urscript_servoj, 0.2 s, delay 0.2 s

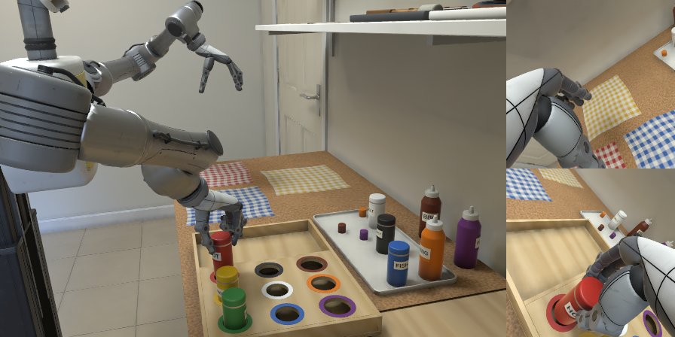R joints 33 99 -53 141 -131 37 -131, 388 -288 127, 4 3 -100, 89 44 5, 36, tips 14 24 134, 26 76 135, 7 76 135, -11 46 60. L joints 55 79 -19 120 -103 95 -131, 513 291 373, 0 0 -100, -100 0 0, 104, tips 9 10 133, 25 -112 135, 6 -113 135, -11 -113 131. Torso joints 732. Base. Camera 256 -1116 568, 23 92 -32, 97 -26 -4
servoj([0.5778, 1.7268, -0.9226, 2.4635, -2.2897, 0.6430, -2.2825]) # right
rq_move(166) # right
set_thumb([0.014, 0.024, 0.134]) # right
set_index([0.026, 0.076, 0.135]) # right
set_middle([0.007, 0.076, 0.135]) # right
set_ring([-0.011, 0.046, 0.060]) # right
servoj([0.9646, 1.3733, -0.3352, 2.1011, -1.7964, 1.6575, -2.2877]) # left
rq_move(0) # left
set_thumb([0.009, 0.010, 0.133]) # left
set_index([0.025, -0.112, 0.135]) # left
set_middle([0.006, -0.113, 0.135]) # left
set_ring([-0.011, -0.113, 0.131]) # left
set_torso([0.732])
set_base([0.000, 0.000, 0.0000])

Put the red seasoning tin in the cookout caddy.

servoj([0.5645, 1.7151, -0.9269, 2.4560, -2.3117, 0.6328, -2.2784]) # right
rq_move(202) # right
set_thumb([0.013, 0.045, 0.128]) # right
set_index([0.024, 0.066, 0.132]) # right
set_middle([0.007, 0.067, 0.132]) # right
set_ring([-0.011, 0.045, 0.061]) # right
set_base([0.000, 0.000, 0.0001])
